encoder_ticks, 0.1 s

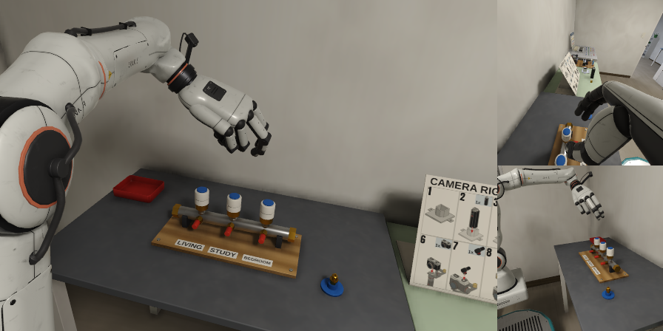R joints -1 6 82 -80 104 91, 633 -174 316, 42 -22 -88, -39 -92 5, 59, tips 22 26 177, 33 107 178, 9 107 178, -14 57 94, -30 55 85. Torso joints 323. Base. Camera -55 -201 595, 90 0 -44, 4 -100 8
2033,2116,2979,1137,3237,3089,59,22,26,177,33,107,178,9,107,178,-14,57,94,-30,55,85,323,0,0,2048

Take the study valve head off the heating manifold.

2036,2134,2948,1204,3178,3034,60,22,26,177,34,108,178,9,107,178,-14,57,94,-30,55,85,323,0,0,2048
